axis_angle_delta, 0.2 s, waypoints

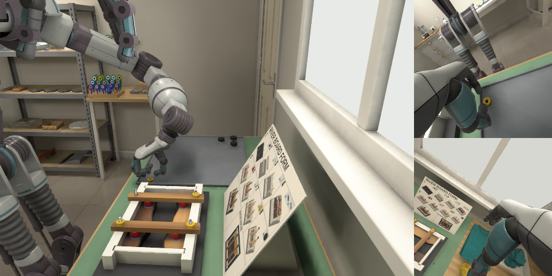R 497 -461 532, 0 0 -100, 100 0 0, 119, tips 21 -14 152, 30 130 154, 6 130 155. L 432 89 27, 1 1 -100, 97 23 1, 14, tips 24 -34 133, 26 -82 135, 8 -55 93. Base. Camera 699 -873 561, -5 93 -36, 100 5 -1

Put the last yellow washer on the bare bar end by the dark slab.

right position: 0.0 0.0 0.0; thumb: 0.0 0.0 0.0
left position: -0.2 0.4 -1.5; rotation: -0.16 0.18 0.97 1.0; gripper: 1.4; thumb: 0.0 0.0 0.0; index: 0.0 0.0 0.0; middle: 0.0 0.0 0.0
base: 0.0 0.0 0.0
